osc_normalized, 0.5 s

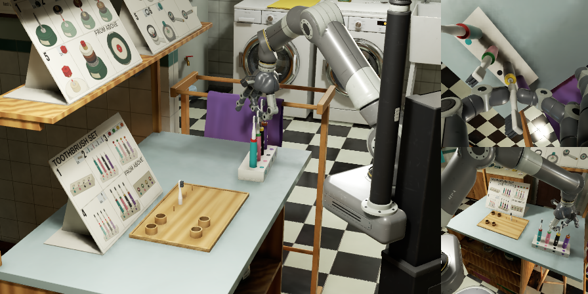R 722 -18 1036, 11 4 -99, 99 0 11, 7, tips 0 -18 158, 30 97 176, 0 12 159, -30 99 175. Camera -1173 1296 1867, 79 -48 -38, -52 -86 0

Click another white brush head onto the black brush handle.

[0.001, 0.003, -0.064, -0.014, 0.013, 0.016, 1.00, 0.000, 0.000, 0.000, 0.000, 0.000, 0.000, 0.000, 0.000, 0.000, 0.000, 0.000, 0.000]
